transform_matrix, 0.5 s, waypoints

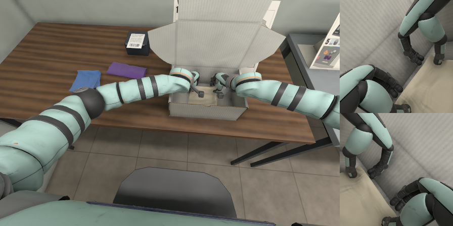R 564 -146 33, 12 16 -98, 94 29 16, 22, tips 13 22 104, 18 57 105, 3 57 105. L 562 -58 33, 11 -16 -98, -94 30 -16, 22, tips 13 -22 104, 18 -57 105, 4 -57 105. Base. Head 6 54. Camera 131 6 566, 47 6 -88, 10 -100 -1
right matrix: -0.310 0.943 0.116 0.564 0.944 0.291 0.157 -0.146 0.114 0.158 -0.981 0.033; gripper: 0.022; thumb: 0.013 0.022 0.104; index: 0.018 0.057 0.105; middle: 0.003 0.057 0.105
left matrix: -0.315 -0.942 0.113 0.562 -0.941 0.295 -0.164 -0.058 0.121 -0.158 -0.980 0.033; gripper: 0.022; thumb: 0.013 -0.022 0.104; index: 0.018 -0.057 0.105; middle: 0.004 -0.057 0.105
base: 0.000 0.000 0.000
head: 0.098 0.949

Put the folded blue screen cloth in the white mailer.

right matrix: -0.303 0.953 0.016 0.524 0.944 0.298 0.138 -0.142 0.127 0.057 -0.990 0.143; index: 0.018 0.058 0.105
left matrix: -0.303 -0.953 0.016 0.524 -0.946 0.298 -0.124 -0.057 0.113 -0.053 -0.992 0.142; thumb: 0.013 -0.021 0.104
